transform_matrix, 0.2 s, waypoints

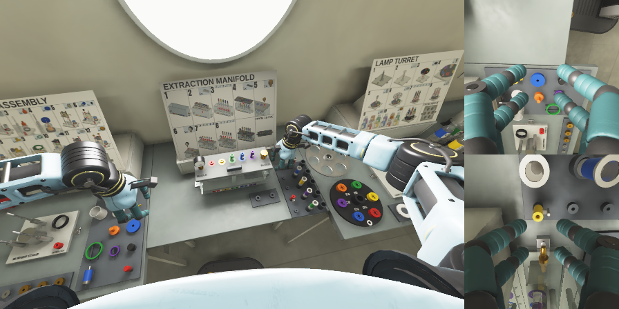R 510 -243 70, -1 8 -100, -100 -9 0, 31, tips 19 -23 131, 19 24 131, -19 23 131, -19 -24 131. L 317 243 220, 0 0 -100, -99 -12 0, 32, tips 19 24 131, 19 -24 131, -19 -24 131, -19 23 131. Base. Head -5 55. Camera 125 -6 717, 57 -5 -82, -9 -100 0
right matrix: 0.089 -0.996 -0.009 0.510 -0.993 -0.090 0.083 -0.243 -0.084 0.002 -0.996 0.070; gripper: 0.031; thumb: 0.019 -0.023 0.131; index: 0.019 0.024 0.131; middle: -0.019 0.023 0.131; ring: -0.019 -0.024 0.131
left matrix: 0.123 -0.992 0.004 0.317 -0.992 -0.123 -0.003 0.243 0.003 -0.004 -1.000 0.220; gripper: 0.032; thumb: 0.019 0.024 0.131; index: 0.019 -0.024 0.131; middle: -0.019 -0.024 0.131; ring: -0.019 0.023 0.131
base: 0.000 0.000 0.000
head: -0.089 0.961

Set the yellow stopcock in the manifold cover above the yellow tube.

right matrix: 0.088 -0.996 -0.008 0.510 -0.993 -0.089 0.083 -0.244 -0.083 0.001 -0.997 0.047; thumb: 0.019 -0.024 0.131; index: 0.019 0.024 0.132; middle: -0.019 0.024 0.131; ring: -0.019 -0.023 0.131
left matrix: 0.123 -0.992 0.004 0.317 -0.992 -0.123 -0.004 0.243 0.004 -0.003 -1.000 0.220; middle: -0.019 -0.023 0.131; ring: -0.019 0.024 0.131
head: -0.092 0.960
